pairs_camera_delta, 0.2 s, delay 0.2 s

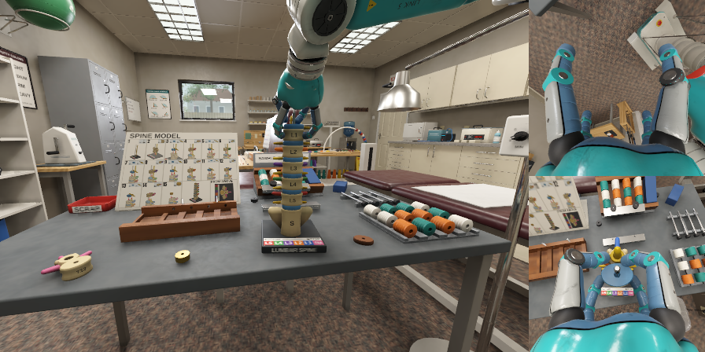R 62 -112 434, -3 49 87, 72 62 -32, 44, tips 0 -22 120, 16 0 119, 0 36 123, -35 0 123. L -358 -67 31, 0 98 19, 89 -9 44, 126, tips 0 73 123, 73 0 123, 0 -73 123, -73 0 123. Base. Head -27 11. Camera 248, 0 -98 -19

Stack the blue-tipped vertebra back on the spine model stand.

R: position x=+0 y=+0 z=+0 rotation rx=-0.1 ry=+0.0 rz=+0.0 grip=+49 thumb thumb_x=+0 thumb_y=-33 thumb_z=+4 index index_x=+39 index_y=+0 index_z=+5 middle middle_x=+0 middle_y=+20 middle_z=+0 ring ring_x=-20 ring_y=+0 ring_z=+0 | L: position x=+0 y=+0 z=+0 | base forward=+0 left=+0 turn_left=+0.0 | head pan=+0.0 tilt=+0.1
